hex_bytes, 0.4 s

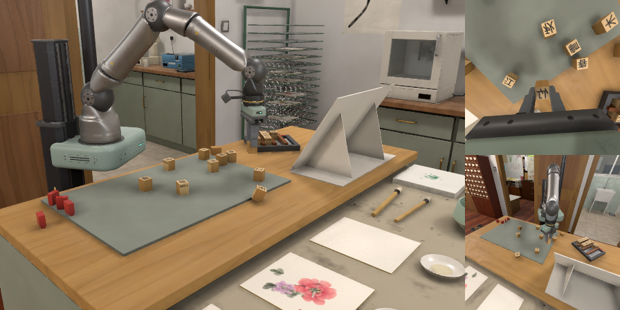R 67 362 1276, 0 100 1, -29 -1 96, 27. Base. Camera 468, 0 30 95, 100 -1 0

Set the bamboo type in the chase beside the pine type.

573BE07D97857DBDC7FFF800800800
